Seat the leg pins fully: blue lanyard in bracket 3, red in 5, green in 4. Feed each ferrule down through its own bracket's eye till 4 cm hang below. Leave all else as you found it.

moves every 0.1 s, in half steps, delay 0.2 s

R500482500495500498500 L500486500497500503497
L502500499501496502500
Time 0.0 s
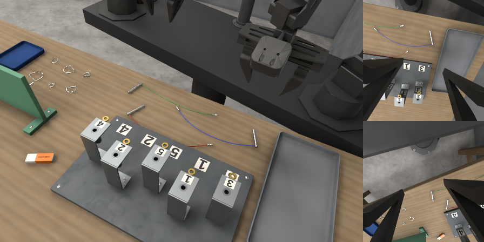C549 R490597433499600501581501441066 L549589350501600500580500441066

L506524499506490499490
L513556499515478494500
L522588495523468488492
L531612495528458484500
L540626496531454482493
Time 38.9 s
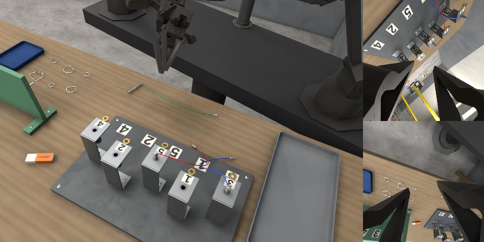C549 R445593450503599488599499514046 L496588367478559423505421438032

L497448575498552455500
L491478571497554453500
L486508565495556454500
L480534559495558452500
L473552553493558453500
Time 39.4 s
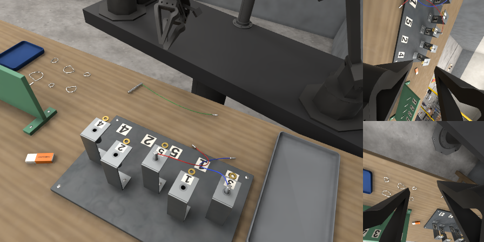C549 R445593450503599488599499514046 L495585379474566429459426446036

L469562548491560454500
L468566547492560456500
L469562544493560457500
L467554545492560460500
L468552547492562462500
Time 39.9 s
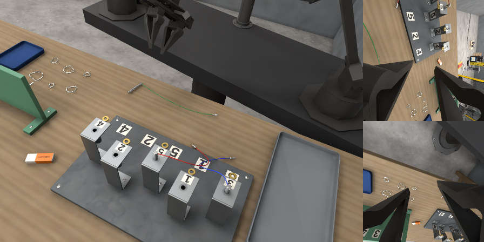C549 R445593450503599488599498514046 L489599389469572438418447479036

L465552550490562463500
L466552552491564465500
L468554551489564465500
L469554550490564467500
L468554551490564467500
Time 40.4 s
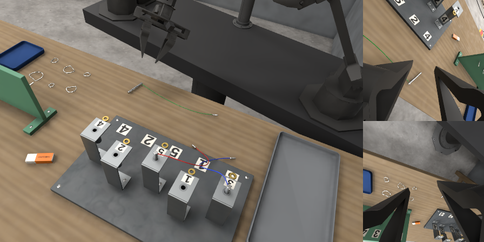C549 R445593450503599488599498514046 L484612398466577446406474521036

L466554552491564469500
L466554552491564469500
L470548546491558473500
L474534540494548481500
L480516528495534489500
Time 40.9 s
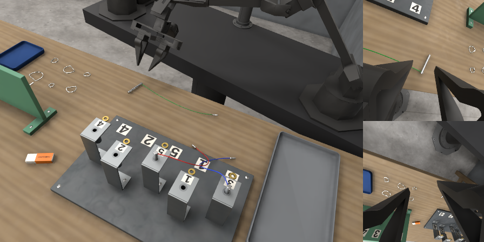C549 R445593450503599488599498514046 L480625406465582454418497557036

hold
hold
hold
hold
L490504491500500504490
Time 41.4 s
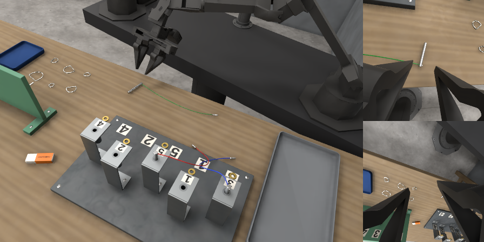C549 R445593450503599488599498514046 L479629409465583457427505568036

L489526479499498503483
L487546471
L488556466
L489550474
L491538484
L494520492
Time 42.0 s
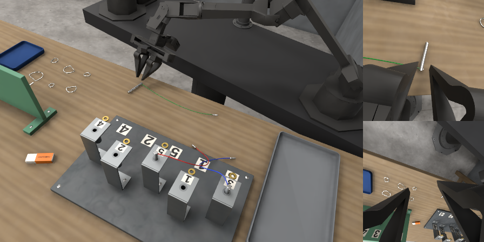C549 R445593450503599488599498514046 L477638405465583457426505568019

hold
L496506495501500502480
hold
L498506494
R500490500496500500500 L494466501501502506500
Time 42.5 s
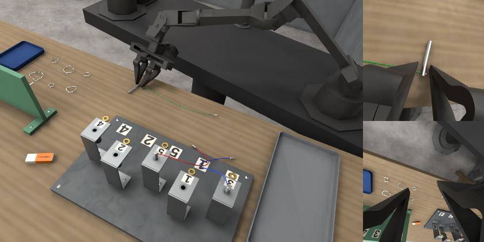C549 R445593450503599488599498514046 L476640405465583456426504568007

hold
hold
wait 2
R500490500 L489432500503500512500
L486402502505500517500
L486384502
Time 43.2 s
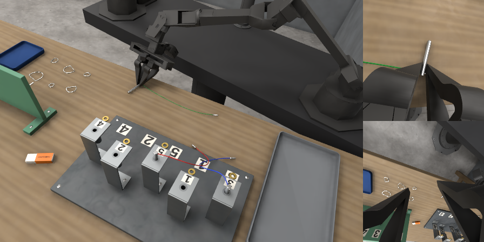C549 R445593450503599488599499514046 L476640405465583456427504568007

L485374500
L487384499
hold
hold
hold
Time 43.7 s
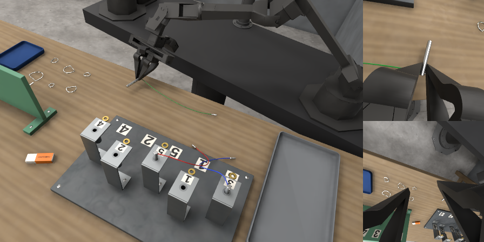C549 R445593450503599488599499514046 L476634405463583457427503568007

hold
L489418494507492521500
L487408490514482527500
L486384482524464542500
L487362475536450552500
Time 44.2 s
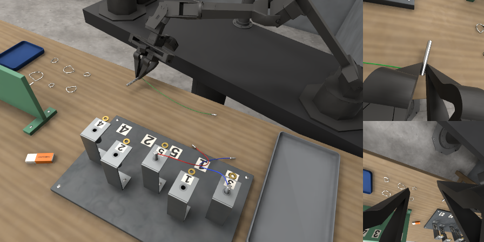C549 R445593450503599488599498514046 L476632405463582458424499565007

L483340470545438563500
L481324467549434568500
L481320467552430571500
L484320463554430570500
L483322461556430570500
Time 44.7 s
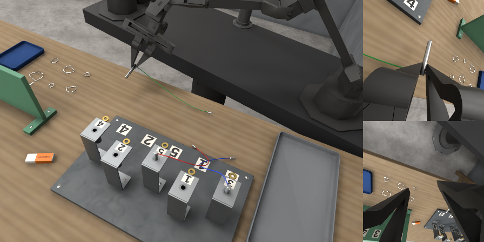C549 R445593450503599488599498514046 L473614400452579462412456518007

L482328458559432571500
L482342453559434571500
L482358449560434570500
L482378447562434567500
L481392445563436565500
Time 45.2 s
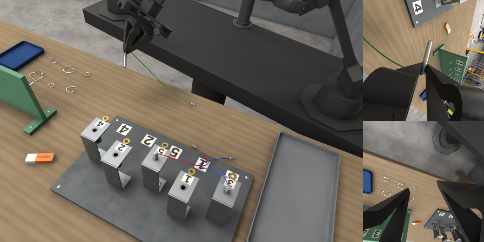C549 R445593450503599488599498514046 L469599393442574466436433463007

L481390445563438566500
L479386446564438568500
L474404444565440566500
L470432441565442561500
L468438440567444560500
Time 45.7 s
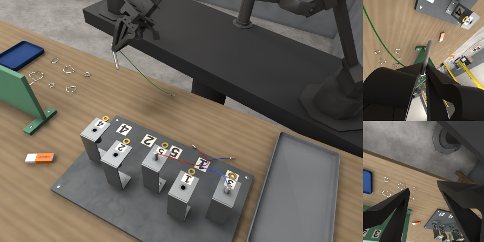C549 R445593450503599488599498514046 L464592382431565468492450414007

L471440438566448557500
L486436432557464545500
L503434425545480533500
L518448410528502519500
L532460397517518508500
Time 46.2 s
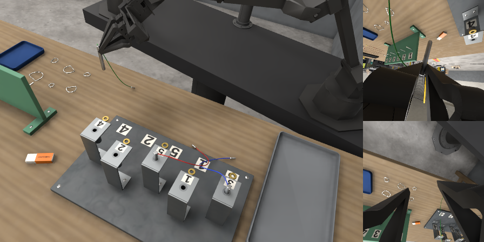C549 R445593450503599488599498514046 L460588370424559472527490404007

L546462389508530508500
L553450386504532514500
L556440387501530522500
L551438391500526524500
L531456406500520524500
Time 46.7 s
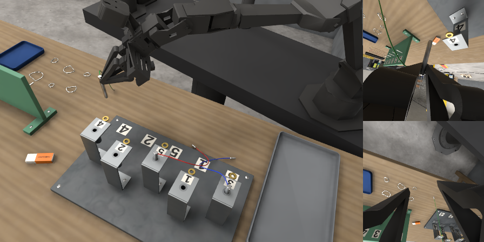C549 R445593450503599488599498514046 L466594352422562490507494400007

L511476425500514520500
L494488455
L481500480
L481492495
hold
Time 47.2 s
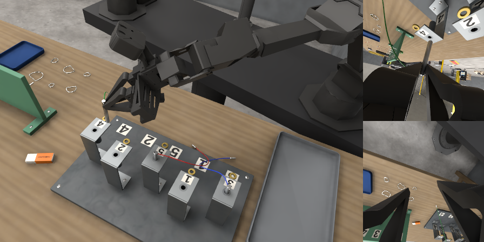C549 R445593450503599488599498514046 L468595338417555498498494400007

hold
hold
hold
hold
hold
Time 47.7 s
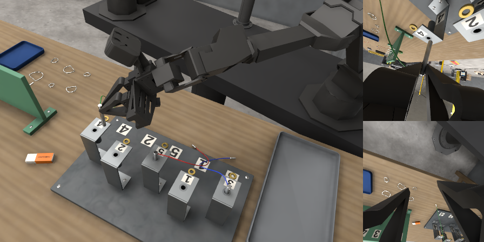C549 R445593450503599488599498514046 L467596338416555499498494400007

L484476503500502504500
L472480501502502506500
L467482503504502505500
L467484505
L475482507502500504500
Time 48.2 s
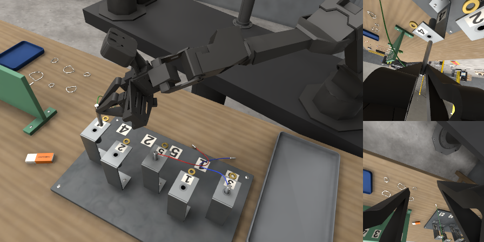C549 R445593450503599488599498514046 L464596338416555500498496400007

L483482505
L488490503500500504500
L492498501
L494498502500500504500
hold
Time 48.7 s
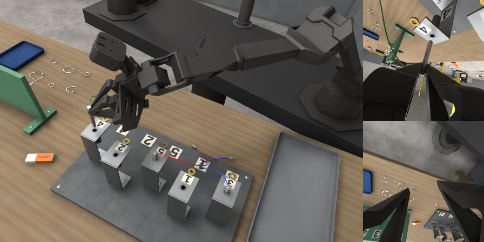C549 R445593450503599488599498514046 L461599338417555501498498400007

hold
hold
hold
hold
L497488503
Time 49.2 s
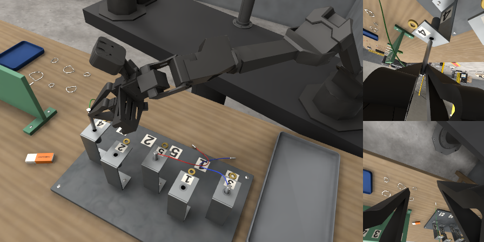C549 R445593450503599488599498514046 L461600338416555501498498400007

L497492503
L497496503
L499502503499500503500
L503518501501500497500
L506532499503500492500
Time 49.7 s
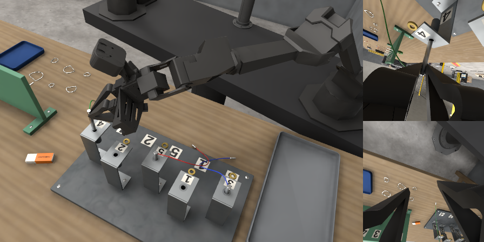C549 R445593450503599488599498514046 L461602338416555501498498400007

L506544499
L506552499504500494500
L504558500
L504562500
L504558500
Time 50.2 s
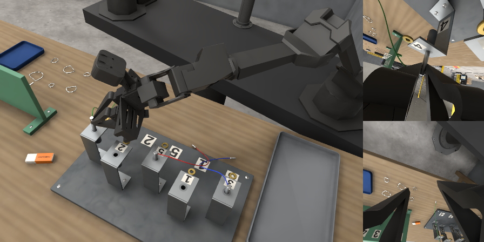C549 R445593450503599488599498514046 L461606338417556501498499400007

L504544500
L501506497500500500500
L496478495498500505500
L496472495
hold
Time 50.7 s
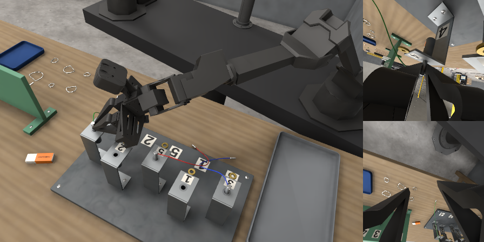C549 R445593450503599488599498514046 L461610338417556501498499400007

hold
L496472495499498507500
hold
L496472495499498507511
hold
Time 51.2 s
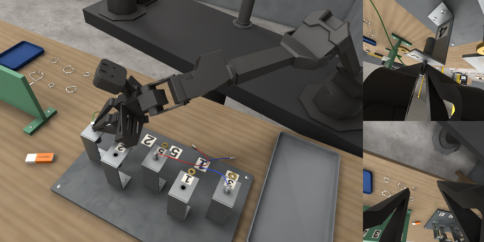C549 R445593450503599488599498514046 L461610338417556501498499400009

hold
hold
L500468496
L507442497495500509500
L515414500496500511500
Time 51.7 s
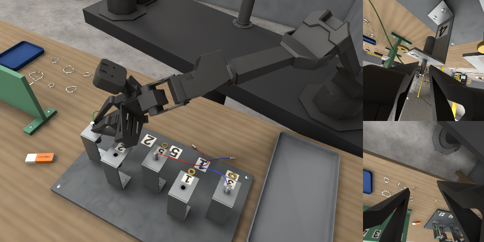C549 R445593450503599488599498514046 L460610338417556501498499400018

L526398515503496507500
L531382532515492504505
L526376556530484500500
L516382582543476494503
L511408597550468489500
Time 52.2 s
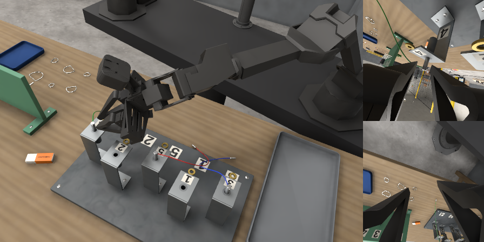C549 R445593450503599488599498514046 L464605340419558503503508400023

L512438604553462486500
L507490603553456482500
L503542603553452477500
L501566604551452476500
L500570602549450477500
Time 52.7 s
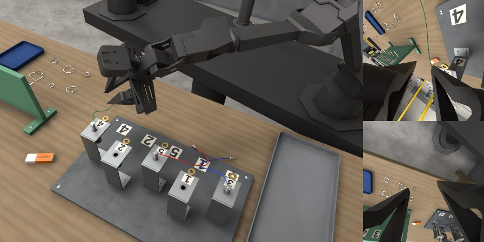C549 R445593450503599488599498514046 L466608359429570506535542416026

L500578600547448478500
L499584598543446477500
L498572586533454481500
L497552569525466487500
L499528544515480494500
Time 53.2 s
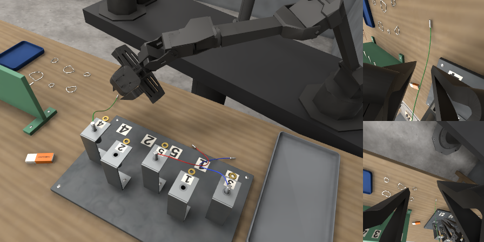C549 R445593450503599488599498514046 L466626379440580506570555455026

hold
L497496508
hold
L496490502
L494488501500500504497
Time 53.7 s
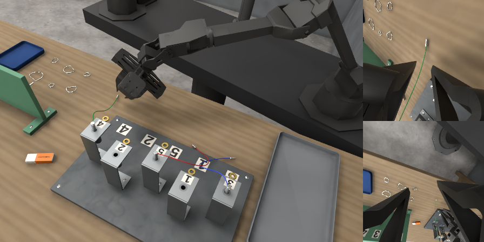C549 R445593450503599488599498514046 L467630383443582506574555462026

L478490490501506508497
L463494481502512514500
L453506472505516517500
L452514470505514517500
L459518481506510513500
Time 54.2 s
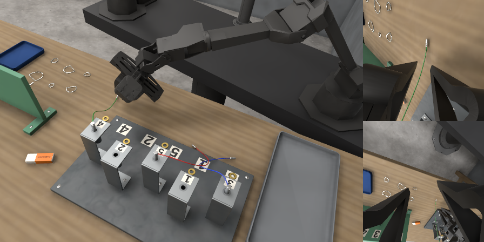C549 R445593450503599488599498514046 L464632381441580510570558458023

L466512493
L476498500501502506500
L484488503500500504477
hold
hold
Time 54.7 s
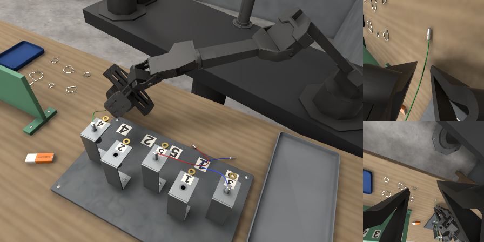C549 R445593450503599488599498514046 L459638379439578514567561457005

hold
L490468502499502507500
L488434503498502510500
L486396502497502514500
L488382503498500516500
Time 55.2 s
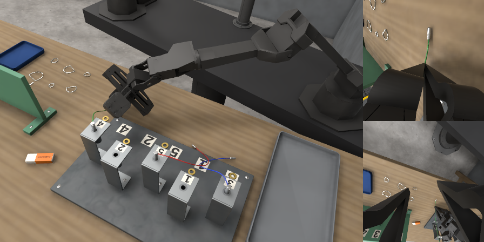C549 R445593450503599488599498514046 L458638379439578514567561457000

L490378502
L490380502
hold
hold
hold
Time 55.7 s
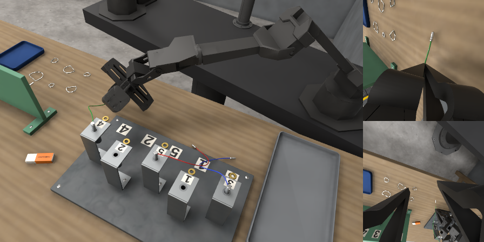C549 R445593450503599488599498514046 L459633379438577514567561457000

hold
hold
L495408493488500514500
L503402486478498514500
L514386472460498513500
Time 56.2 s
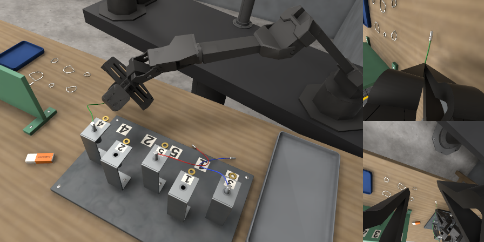C549 R445593450503599488599498514046 L459632379438577514567561457000

L523370462445498515500
L528356453435500515500
L532348447427502518500
L532344443425506519500
L534342442424508520500
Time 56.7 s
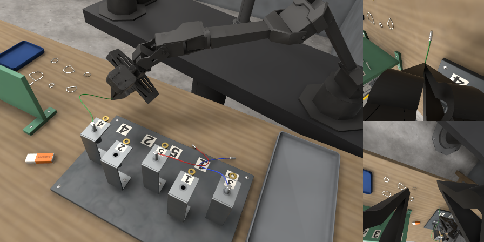C549 R445593450503599488599498514046 L464621370437576484566541437000

L536344441425512519500
L537346440425516519500
L538348442427520518500
L535352446429524517500
L531364450437522516500
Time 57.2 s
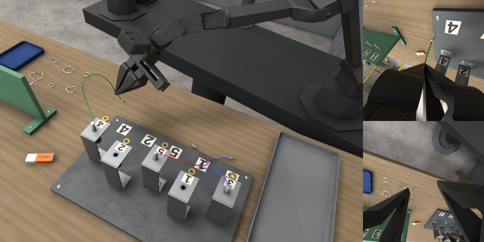C549 R445593450503599488599498514046 L470606360431560460558513420000

L520382455447520514500
L504424463465514509500
L491460473481510506500
L488474483
hold
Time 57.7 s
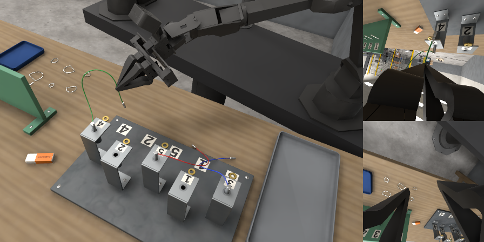C549 R445593450503599488599498514046 L472596352424544452548488413000

hold
hold
hold
L478472485503502512500
L464470476508502518500
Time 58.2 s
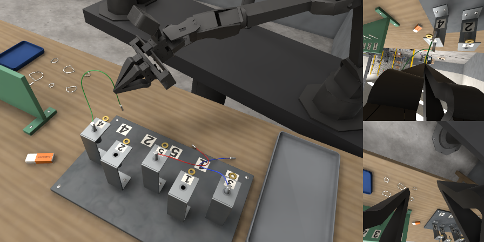C549 R445593450503599488599498514046 L471596351423544453547488413000

L455472467511502521500
L455472467511500521500
L467474473
L477478482504498509500
L487490490502500506500
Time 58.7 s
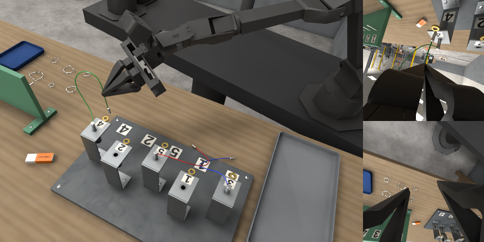C549 R445593450503599488599498514046 L465595346420540456547498412000

L493502494
L498500494
L498494496499502503500
L501492497
hold
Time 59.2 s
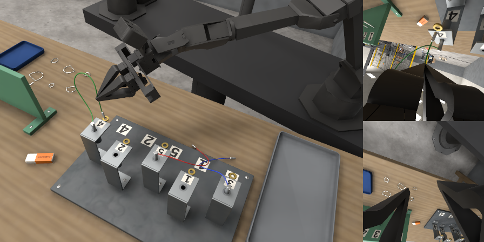C549 R445593450503599488599498514046 L463597345419540456547499412000

hold
hold
L502494499501498502500
L504498498503498503500
L504502498
L504508498
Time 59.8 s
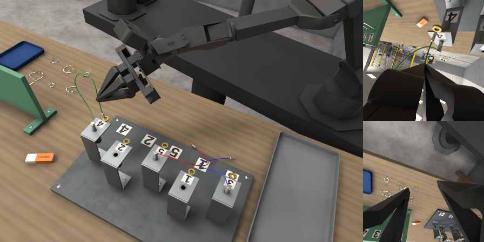C549 R445593450503599488599498514046 L463598345420541457548500412000

L502512499
L502522499
L501532497
L500540496
L498538496
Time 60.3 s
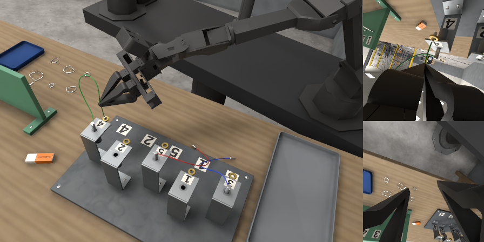C549 R445593450503599488599498514046 L464604345420541456548501412000

L498532494
L498518496
hold
hold
hold
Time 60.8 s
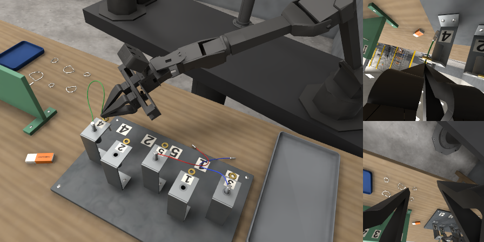C549 R445593450503599488599498514046 L463610345420541457548501412000

hold
hold
L501494497500500500522
hold
hold
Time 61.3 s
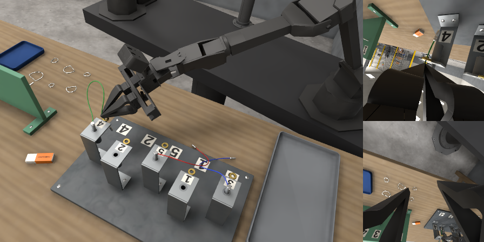C549 R445593450503599488599498514046 L463610345420541457548501412008

hold
L504470500500500504500
L512436508498500512500
L526414515
L542406521499500509500
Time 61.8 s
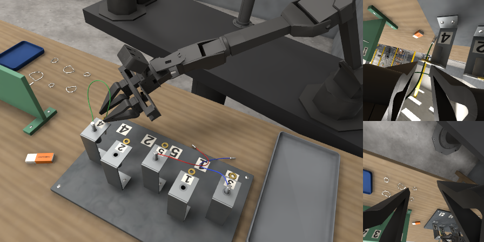C549 R445593450503599488599498514046 L464610345420541457548501412022

L549402527502500504500
L550410526505500496500
L548420525509500490500
L542422528514500487500
L536424528517500488500
